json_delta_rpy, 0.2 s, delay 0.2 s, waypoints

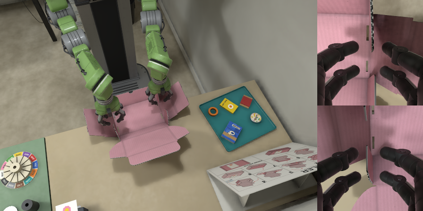R 552 -104 894, 5 1 -100, -3 100 0, 26, tips 18 -22 146, 18 20 146, -18 21 146, -18 -21 146. L 496 121 859, -1 0 -100, -3 100 0, 29, tips 18 22 147, 18 -22 147, -18 -22 147, -18 22 146. Base. Camera 1039 -62 1826, -46 15 -88, 30 95 1

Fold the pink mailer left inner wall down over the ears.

{"right": {"position": {"x": 0.3, "y": -1.2, "z": -38.6}, "rotation": {"roll": -0.2, "pitch": 3.0, "yaw": 0.0}, "grip": 0.22, "thumb": {"thumb_x": 0.0, "thumb_y": -0.6, "thumb_z": 0.1}, "index": {"index_x": 0.0, "index_y": 1.3, "index_z": 0.1}, "middle": {"middle_x": 0.0, "middle_y": 1.4, "middle_z": 0.1}, "ring": {"ring_x": 0.0, "ring_y": -1.4, "ring_z": 0.1}}, "left": {"position": {"x": -0.6, "y": 0.8, "z": -23.7}, "rotation": {"roll": -0.3, "pitch": -0.3, "yaw": 0.1}, "thumb": {"thumb_x": 0.0, "thumb_y": 0.1, "thumb_z": 0.0}, "index": {"index_x": 0.0, "index_y": 0.4, "index_z": -0.4}, "middle": {"middle_x": 0.0, "middle_y": -0.2, "middle_z": -0.4}, "ring": {"ring_x": 0.0, "ring_y": 0.3, "ring_z": 0.1}}, "base": {"forward": 0.4, "left": 0.1, "turn_left": 0.0}}
